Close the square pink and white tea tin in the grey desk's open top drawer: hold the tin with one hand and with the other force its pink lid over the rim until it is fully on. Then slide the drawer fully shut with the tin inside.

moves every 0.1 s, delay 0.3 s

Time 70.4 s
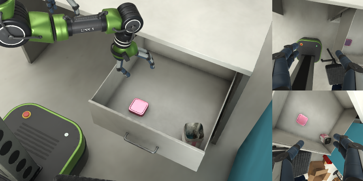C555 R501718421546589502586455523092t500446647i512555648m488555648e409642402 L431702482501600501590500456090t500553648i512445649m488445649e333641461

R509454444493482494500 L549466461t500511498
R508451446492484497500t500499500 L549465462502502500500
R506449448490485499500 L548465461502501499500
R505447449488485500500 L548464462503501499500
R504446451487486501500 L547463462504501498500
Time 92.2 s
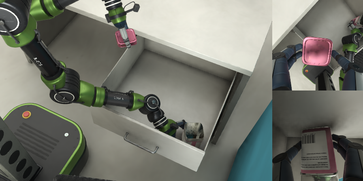C555 R552794389578562493509500600070t500456645i512542647m488543647e434719405 L487714460522597505523500403075t500544645i512453646m488452646e389686464

R496495503t500535490i500472494m500470494
R489488510500499500500i500471494
R480479520500498500500
R471470530
R465464537500497499500
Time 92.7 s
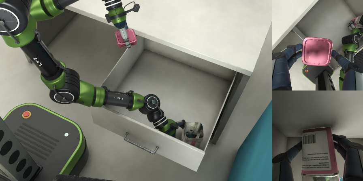C555 R551794390578562493509500600067t500459644i512543647m488543647e432719405 L487714460522597505523500403075t500544645i512453646m488452646e389686464

R462461542501497499500
R460460543501496499500
R459459542501496499500
R458459541500495500500
R457458539500495500500
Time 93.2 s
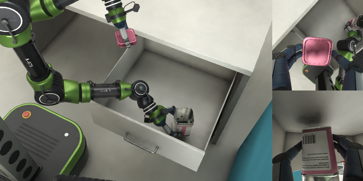C555 R539781404579562496506500600067t500459644i512543647m488543647e416721404 L487714460522597505523500403075t500544645i512453646m488452646e389686464

R457458538500494500500
R456457538500494499500
R456457537500494499500
R456457537500494500500
R456457537500493500500
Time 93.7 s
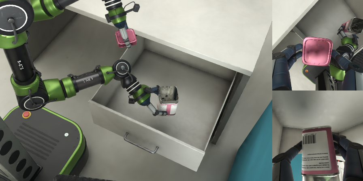C555 R523765419579562501499500600067t500459644i512543647m488543647e402720397 L487714460522597505523500403075t500544645i512453646m488452646e389686464

R456458537501493500500
R459461534501494500500
R464466529501495500500
R473475521500496500500
R484484512
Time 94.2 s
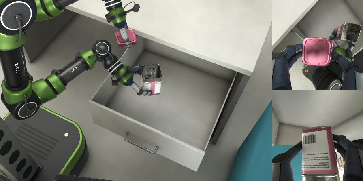C555 R506749434578562507491500600067t500459644i512543647m488543647e398718388 L487714460522597505523500403075t500544645i512453646m488452646e390686464

hold
hold
hold
hold
hold
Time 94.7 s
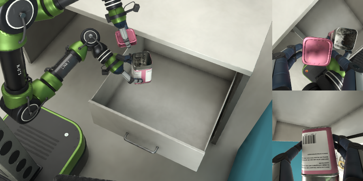C555 R499743439578562510487500599067t500459644i512543647m488543647e399718385 L487714460522597505523500403075t500544645i512453646m488452646e390686464

hold
L505500491
L512500482501500501500
L521501470502501502500
L528500462502501503500
L531499458502501503500
L531498458502500503500
L525500463502500502500
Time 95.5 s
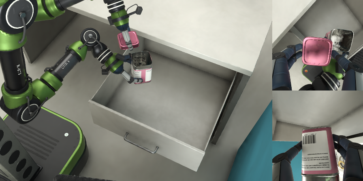C555 R499743439578562510487500599067t500459644i512543647m488543647e399718385 L492714455520598506523502403075t500544645i512453646m488452646e394680460

L519504471
L511508482501501501500
L505509490
L501509497
L499509499500500499500
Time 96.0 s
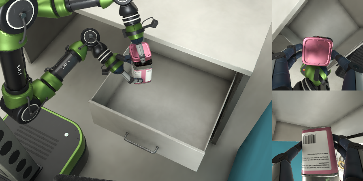C555 R499743439578562510487500599067t500459644i512543647m488543647e399718385 L502715440516598509522505403075t500544645i512453646m488452646e403664453

L499508500
L498507500
L497504500
L495502501
L494501502499500499500
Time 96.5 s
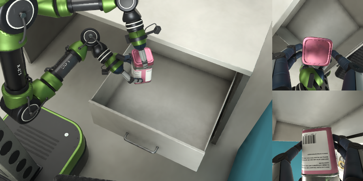C555 R499743439578562510487500599067t500459644i512543647m488543647e399718385 L503719439516598509522505402075t500544645i512453646m488452646e404662453

L493501503499500498500
L494502503498500497500
L495502502497500495500
L497503500
L499505500498500497500
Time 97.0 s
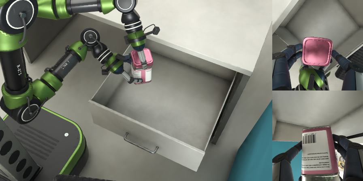C555 R499743439578562510487500599067t500459644i512543647m488544647e399718385 L502720440517598508522504402075t500544645i512453646m488452646e402667454

L500505499
L500506499
hold
hold
hold
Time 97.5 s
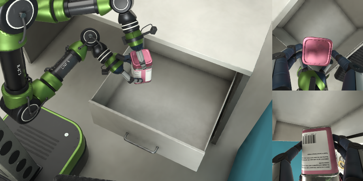C555 R499743439578562510487500599067t500459644i512543647m488544647e399718385 L502722440521598505522500402075t500544645i512453646m488452646e400671454

L499499499
hold
hold
L498502499
R498497500 L498504499
R498495500 L498507500
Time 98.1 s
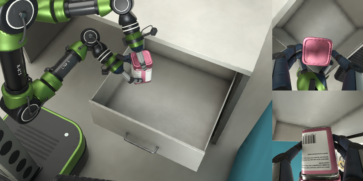C555 R499743439578562510487500599067t500459644i512543647m488543647e399718385 L502723440522598505522500402075t500544645i512453646m488452646e400671454

R498492500 L498509500
R498491500 L498511500
R498490500 L497512500
R498490500 L496512499
R498491500 L496511499i500530496
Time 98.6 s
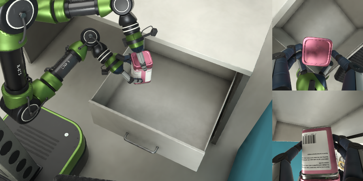C555 R499743439577562510487500599067t500459644i512543647m488543647e399718385 L503724440522597505522500402075t500544645i512452646m488452646e400671454

R499494500 L495507499
R499498500 L495504500
R499500500 L495502500
R499501500 L496501500
hold
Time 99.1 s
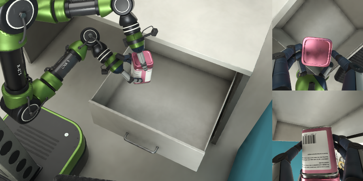C555 R499743439578562510487500599067t500459644i512543647m488543647e399718385 L503723440522597505522500402075t500544644i512452646m488452646e400670454

hold
L498500499
hold
L498500499
hold
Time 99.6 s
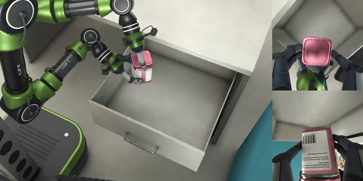C555 R499743439578562510487500599067t500459644i512543647m488544647e399718385 L503723440522597505522500402075t500544644i512452646m488452646e400671454

Lt500473495i500523498m500523498
Lt500491499i500508500m500508500
Lt500501500i500499500m500499500
Lt500502500i500498500m500498500
Lt500503500i500497500m500497500
Lt500504500i500497500m500496500
Lt500512500i500492500m500492500
Lt500509501i500495500m500495500
Li500498500m500499500
Lt500501501i500501500
L498498500
